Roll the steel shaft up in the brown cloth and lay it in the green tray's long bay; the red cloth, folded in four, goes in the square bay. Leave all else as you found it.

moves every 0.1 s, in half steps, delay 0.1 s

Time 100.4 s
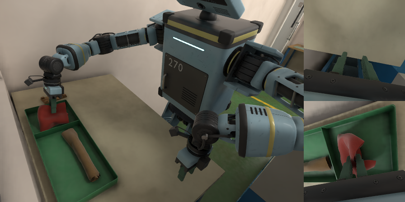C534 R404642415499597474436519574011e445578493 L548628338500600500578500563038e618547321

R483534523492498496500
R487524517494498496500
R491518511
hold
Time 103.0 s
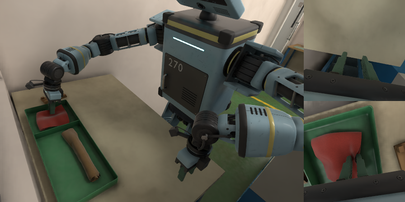C534 R398650423487599489437500578016e445579492 L548629338500600500578500563038e618547321

R506432508
R513418511500500500506
R533422516e489462545
R553432523500500500507
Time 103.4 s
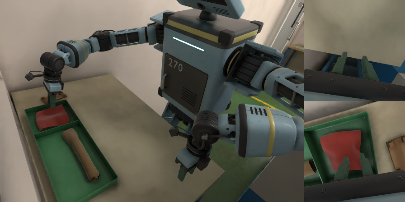C534 R399637424487598489437500578028e444574498 L548628338500600500578500563038e618547321

R568442528
R574446529500500498506
R576446529
R575448527500500498503
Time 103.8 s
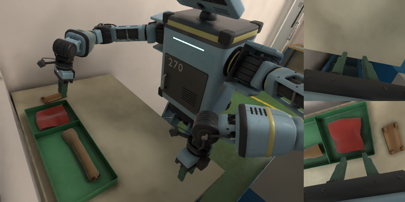C534 R413623430486598488437500578041e443568510 L548629338500600500578500563038e618547321

R559460522
R541474514
R522488507
hold
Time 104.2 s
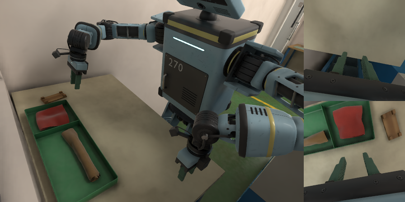C534 R426614434486598488437501578044e443565517 L548629338500600500578500563038e618547321

R500500500502500500500
hold
hold
hold
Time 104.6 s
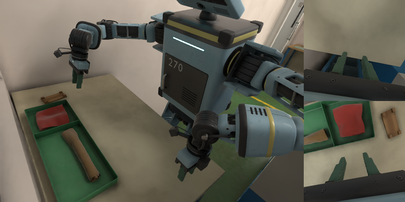C534 R427614435486598489437500578044e443565517 L548629338500600500578500563038e618547321

hold
hold
hold
hold
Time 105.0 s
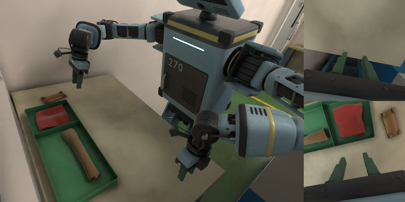C534 R427614435487598489437500578044e443565517 L548629338500600500578500563038e618547321

hold
hold
hold
hold
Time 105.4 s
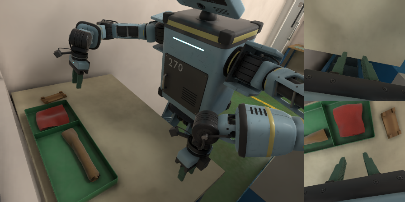C534 R427614435487598489437500578044e443565517 L548629338500600500578500563038e618547321

done
